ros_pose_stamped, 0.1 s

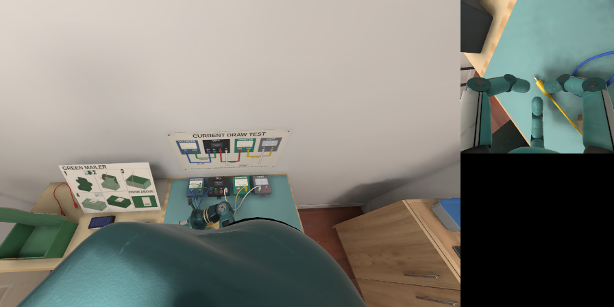R 119 294 34, -35 41 -84, 55 -63 -54, 25, tips 0 -21 136, 18 10 136, -17 10 136. Base. Head 31 54. Camera 92 37 887, 50 30 -81, 52 -85 0
pose: {position: {x: 0.1192, y: 0.2943, z: 0.0343}, orientation: {x: -0.899, y: -0.336, z: 0.099, w: 0.265}}
gripper: {position: 0.0246}
thumb: {thumb_x: 0.0000, thumb_y: -0.0211, thumb_z: 0.1359}
index: {index_x: 0.0177, index_y: 0.0102, index_z: 0.1359}
middle: {middle_x: -0.0175, middle_y: 0.0101, middle_z: 0.1361}
base: {forward: 0.0000, left: 0.0000, turn_left: 0.000}
head: {pan: 0.549, tilt: 0.949}

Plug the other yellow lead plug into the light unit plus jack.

pose: {position: {x: 0.1177, y: 0.2910, z: 0.0232}, orientation: {x: -0.900, y: -0.336, z: 0.098, w: 0.260}}
gripper: {position: 0.0250}
thumb: {thumb_x: 0.0000, thumb_y: -0.0214, thumb_z: 0.1360}
index: {index_x: 0.0181, index_y: 0.0108, index_z: 0.1361}
middle: {middle_x: -0.0180, middle_y: 0.0104, middle_z: 0.1363}
head: {pan: 0.548, tilt: 0.949}
